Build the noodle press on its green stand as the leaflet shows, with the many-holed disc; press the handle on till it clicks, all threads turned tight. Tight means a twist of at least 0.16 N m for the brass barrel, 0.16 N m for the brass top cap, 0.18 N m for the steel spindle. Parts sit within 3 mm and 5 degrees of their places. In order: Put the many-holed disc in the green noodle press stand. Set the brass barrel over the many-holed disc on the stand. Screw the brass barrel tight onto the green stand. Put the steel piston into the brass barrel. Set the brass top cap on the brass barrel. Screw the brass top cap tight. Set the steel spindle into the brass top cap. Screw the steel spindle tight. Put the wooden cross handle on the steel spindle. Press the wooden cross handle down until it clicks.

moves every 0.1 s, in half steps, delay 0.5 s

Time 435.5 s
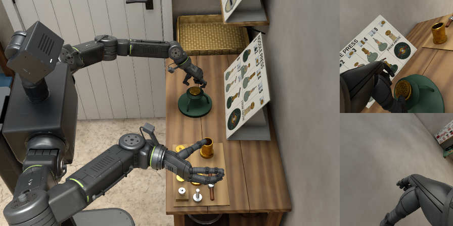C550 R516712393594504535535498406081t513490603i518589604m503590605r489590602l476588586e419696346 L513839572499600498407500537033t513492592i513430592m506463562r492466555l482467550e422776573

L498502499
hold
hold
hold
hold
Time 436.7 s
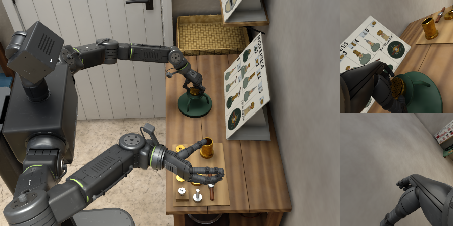C550 R516712393594504535535498406081t513490603i518589604m503590605r489590602l476588586e419696346 L512843572500600500409500541033t513492592i513430592m506463562r492466555l482467550e422778572

hold
hold
hold
L498492499
L498486499
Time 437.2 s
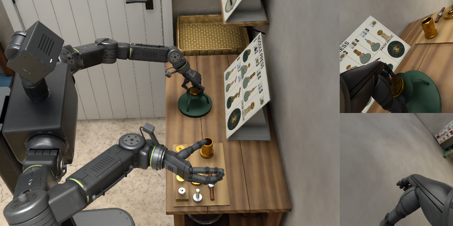C550 R516712393594504535535498406081t513490603i518589604m503590605r489590602l476588586e419696346 L511843573500600500409500541033t513492592i513430592m506463562r492466555l482467550e421778572

L500474500
L503466500
L509456501
L513454502
L512460504
L509470504
L503482502
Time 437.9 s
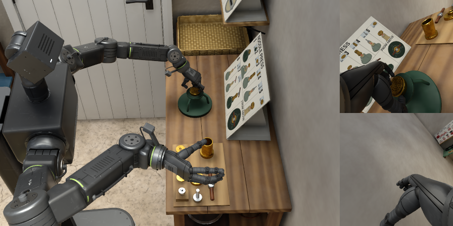C550 R516712393594504535535498406081t513490603i518589604m503590605r489590602l476588586e419696346 L512840573500600500409500541033t513492592i513430592m506463562r492466555l482467550e421777573

hold
hold
L498498499
hold
hold
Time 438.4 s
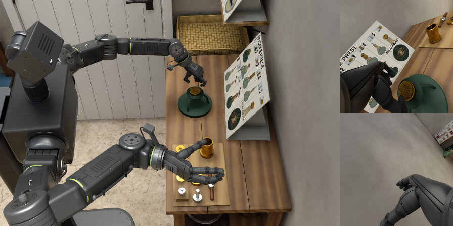C550 R516712393594504535535498406081t513490603i518589604m503590605r489590602l476588586e419696346 L514832574500600500409500541033t513492592i513430592m506463562r492466555l482467550e422774574

hold
L499496487
L501494471
L506488440
L510484414
L514480387
L514482373
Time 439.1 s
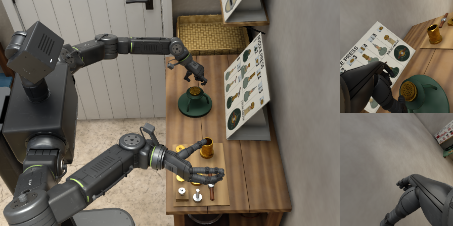C550 R516712393594504535535498406081t513490603i518589604m503590605r489590602l476588586e419696346 L514832574500600500409500541033t513492592i513430592m506463562r492466555l482467550e422774574

L516484364500500500500
L517488362e535514471
L518494361
L518500361
L516506360
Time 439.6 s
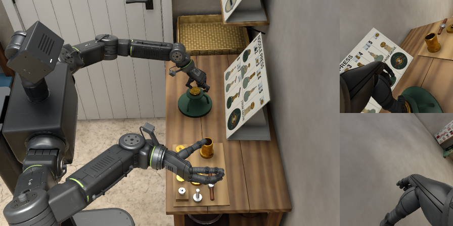C550 R516712393594504535535498406081t513490603i518589604m503590605r489590602l476588586e419696346 L517829556500600500409500541033t513492592i513430592m506463562r492466555l482467550e423775573

L516508364
L515512371
L513518384
L508524413
L504528442
